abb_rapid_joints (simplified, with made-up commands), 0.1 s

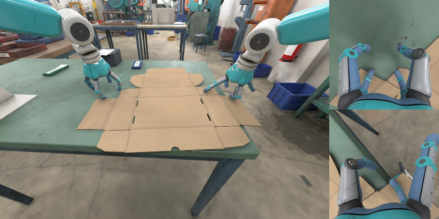R joints 68 44 -84 72 72 -56 -133, 587 -260 5, 27 0 -96, -96 -3 -27, 42, tips 0 -29 111, 95 0 110, 0 26 110, -96 0 108. L joints 69 40 -79 70 71 -63 -130, 589 231 23, 24 1 -97, 97 1 24, 78, tips 0 46 123, 46 0 123, 0 -45 123, -46 0 123. Torso joints 486. Base. Head 0 40. Camera 161 0 269, 77 0 -64, 0 -100 0
T_ROB_R: MoveAbsJ [68.2,43.6,-84.4,71.9,71.8,-56.3,-132.5], v10, fine, tool0;
T_ROB_R: g_MoveTo 41.8;
T_ROB_R: Set_thumb [0.0,-29.1,111.4];
T_ROB_R: Set_index [95.1,0.0,109.6];
T_ROB_R: Set_middle [0.0,26.2,109.9];
T_ROB_R: Set_ring [-96.1,0.0,108.2];
T_ROB_L: MoveAbsJ [68.6,39.9,-79.4,70.4,71.0,-63.3,-130.3], v10, fine, tool0;
T_ROB_L: g_MoveTo 77.6;
T_ROB_L: Set_thumb [0.0,46.1,123.4];
T_ROB_L: Set_index [46.4,0.0,122.9];
T_ROB_L: Set_middle [0.0,-45.0,122.6];
T_ROB_L: Set_ring [-45.8,0.0,122.9];
Set_torso [486.3];
Set_base [0.0,0.0,0.0];
Set_head [0.0,39.9];

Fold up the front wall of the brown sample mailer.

T_ROB_R: MoveAbsJ [68.0,44.4,-84.6,73.6,71.1,-56.5,-130.8], v80, fine, tool0;
T_ROB_R: g_MoveTo 53.6;
T_ROB_R: Set_thumb [0.0,-28.7,110.9];
T_ROB_R: Set_index [96.6,0.0,108.1];
T_ROB_R: Set_middle [0.0,37.6,113.9];
T_ROB_R: Set_ring [-95.8,0.0,108.5];
T_ROB_L: MoveAbsJ [68.7,40.1,-79.3,70.7,71.1,-63.4,-130.5], v20, fine, tool0;
T_ROB_L: g_MoveTo 83.4;
T_ROB_L: Set_thumb [0.0,45.9,123.4];
T_ROB_L: Set_index [47.2,0.0,123.7];
T_ROB_L: Set_middle [0.0,-50.7,123.7];
T_ROB_L: Set_ring [-46.1,0.0,123.0];
Set_base [0.1,0.0,0.0];
